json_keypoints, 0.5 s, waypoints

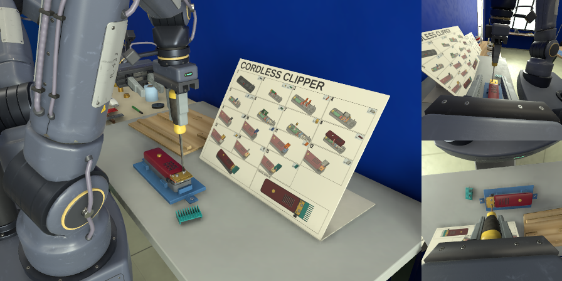R 341 -60 194, 0 -1 -100, 0 100 -1, 29. L 355 103 214, 0 -97 -26, -100 0 0, 42. Base. Camera 17 -665 469, 50 74 -44, 82 -57 -3
{"right": {"points": [340.8, -58.7, 313.8, 341.1, -84.0, 194.0, 341.1, -35.2, 193.6]}, "left": {"points": [354.3, 218.5, 245.6, 324.1, 102.4, 214.3, 385.7, 102.7, 214.4]}, "base": [0.0, 0.0, 0.000]}

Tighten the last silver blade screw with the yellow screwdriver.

{"right": {"points": [341.4, -58.0, 310.4, 330.5, -69.7, 190.4, 352.5, -46.7, 190.3]}, "left": {"points": [354.4, 218.5, 245.8, 324.1, 102.5, 214.5, 385.7, 102.8, 214.6]}}
